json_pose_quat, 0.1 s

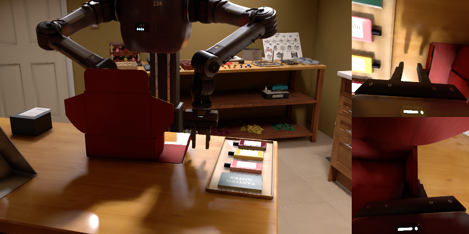R 481 -124 938, 45 -19 -88, 11 -96 26, 27. L 468 268 956, 7 0 -100, 4 -100 0, 36. Base. Camera 1645 437 1445, -93 -20 -31, -21 98 0
{"right": {"position": [0.481, -0.124, 0.938], "rotation": [0.116, 0.965, 0.084, 0.221], "gripper": 0.027}, "left": {"position": [0.468, 0.268, 0.956], "rotation": [0.001, -0.999, -0.020, -0.033], "gripper": 0.036}, "base": [0.000, 0.000, 0.000]}

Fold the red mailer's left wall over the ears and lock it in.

{"right": {"position": [0.484, -0.126, 0.928], "rotation": [0.121, 0.962, 0.083, 0.231], "gripper": 0.026}, "left": {"position": [0.468, 0.267, 0.955]}}
